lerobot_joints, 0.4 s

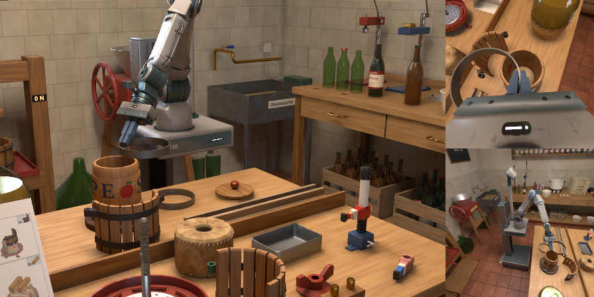R joints 7 25 -37 118 -40 5 65, 464 -399 247, 28 -60 -75, -90 -44 1, 4. Torso joints 542. Base. Camera 1958 -1068 681, -79 55 -27, 57 82 0
{"j1.pos": 7.3, "j2.pos": 25.3, "j3.pos": -37.0, "j4.pos": 117.7, "j5.pos": -39.5, "j6.pos": 5.1, "j7.pos": 65.5, "grip.pos": 4, "t1.pos": 542.3, "forward.pos": 0.0, "left.pos": 0.0, "turn_left.pos": 0.0}

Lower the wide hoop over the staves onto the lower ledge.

{"j1.pos": 16.0, "j2.pos": 26.8, "j3.pos": -36.6, "j4.pos": 117.4, "j5.pos": -38.1, "j6.pos": 3.2, "j7.pos": 64.0, "grip.pos": 0, "t1.pos": 542.4, "forward.pos": 0.0, "left.pos": 0.0, "turn_left.pos": 0.0}
